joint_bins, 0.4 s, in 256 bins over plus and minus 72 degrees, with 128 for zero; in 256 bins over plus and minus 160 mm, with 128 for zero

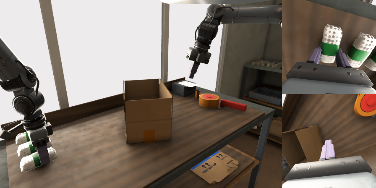R joints 38 50 -53 112 -77 -29 -33, 422 -200 1087, 16 23 -96, -22 -94 -26, 0. L joints 60 65 -121 88 -31 -10 40, 304 464 893, 0 0 -100, 94 34 0, 48. Torso joints 677. Base. Camera -332 300 1325, 89 -29 -35, -32 -95 -3

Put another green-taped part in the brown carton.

128 128 128 128 128 128 128 0 129 129 128 130 127 128 128 112 128 128 128 128
